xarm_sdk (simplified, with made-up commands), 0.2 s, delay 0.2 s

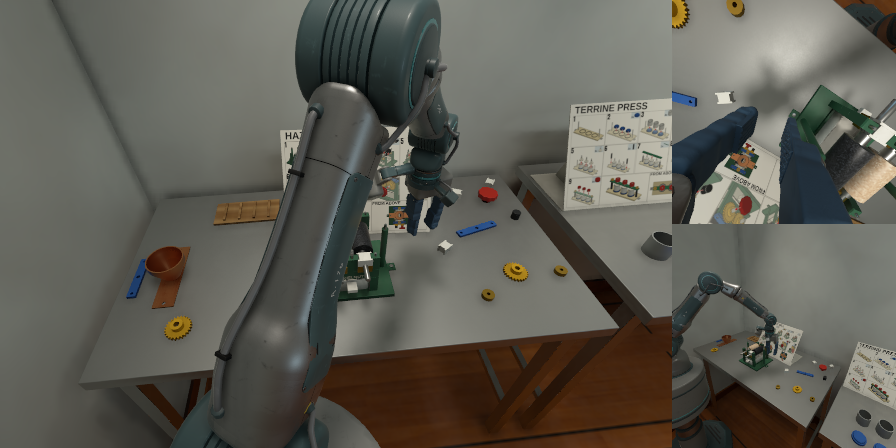R 506 -316 151, 0 1 -100, -26 97 1, 34. Base. Camera -79 -86 713, 74 -6 -67, -10 -100 -2
arm.set_servo_cartesian([506.4, -316.1, 151.2, 179.3, 0.2, -164.9])
arm.set_gripper_position(321)
base.move(0.0, 0.0, 0.0)

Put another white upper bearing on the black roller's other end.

arm.set_servo_cartesian([522.5, -363.0, 118.7, 179.9, 0.5, -126.3])
